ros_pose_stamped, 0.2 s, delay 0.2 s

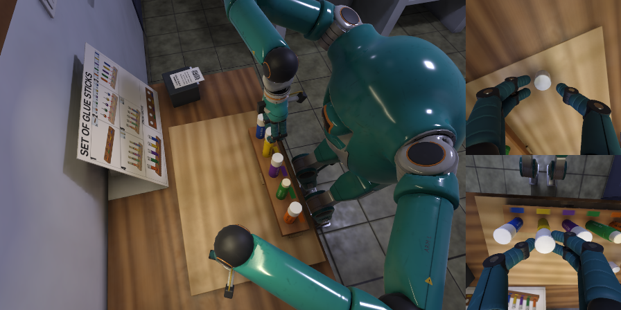R 355 0 163, -2 3 -100, -11 99 3, 22, tips 0 -19 145, 12 20 146, -12 19 146. L 533 309 63, 0 0 -100, 91 -41 0, 41, tips 0 29 145, 12 -28 146, -12 -28 146. Base. Camera 545 392 780, -9 -48 -87, -98 22 -1
right_pose: {position: {x: 0.3548, y: 0.0003, z: 0.1632}, orientation: {x: 0.056, y: -0.998, z: -0.015, w: 0.007}}
right_gripper: {position: 0.0218}
right_thumb: {thumb_x: 0.0000, thumb_y: -0.0192, thumb_z: 0.1446}
right_index: {index_x: 0.0115, index_y: 0.0199, index_z: 0.1460}
right_middle: {middle_x: -0.0115, middle_y: 0.0195, middle_z: 0.1459}
left_pose: {position: {x: 0.5326, y: 0.3092, z: 0.0627}, orientation: {x: 0.840, y: 0.542, z: 0.002, w: 0.001}}
left_gripper: {position: 0.0405}
left_thumb: {thumb_x: 0.0000, thumb_y: 0.0294, thumb_z: 0.1454}
left_index: {index_x: 0.0115, index_y: -0.0281, index_z: 0.1463}
left_middle: {middle_x: -0.0115, middle_y: -0.0283, middle_z: 0.1465}
base: {forward: 0.0000, left: 0.0000, turn_left: 0.000}

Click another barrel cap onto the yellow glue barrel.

right_pose: {position: {x: 0.3538, y: 0.0006, z: 0.1384}, orientation: {x: 0.055, y: -0.998, z: -0.016, w: 0.007}}
right_gripper: {position: 0.0073}
right_thumb: {thumb_x: 0.0000, thumb_y: -0.0022, thumb_z: 0.1376}
right_index: {index_x: 0.0115, index_y: 0.0067, index_z: 0.1417}
right_middle: {middle_x: -0.0115, middle_y: 0.0065, middle_z: 0.1416}
left_pose: {position: {x: 0.5328, y: 0.3091, z: 0.0628}, orientation: {x: 0.840, y: 0.542, z: 0.001, w: 0.001}}
left_gripper: {position: 0.0408}
left_thumb: {thumb_x: 0.0000, thumb_y: 0.0301, thumb_z: 0.1453}
left_index: {index_x: 0.0115, index_y: -0.0288, index_z: 0.1462}
left_middle: {middle_x: -0.0115, middle_y: -0.0282, middle_z: 0.1464}
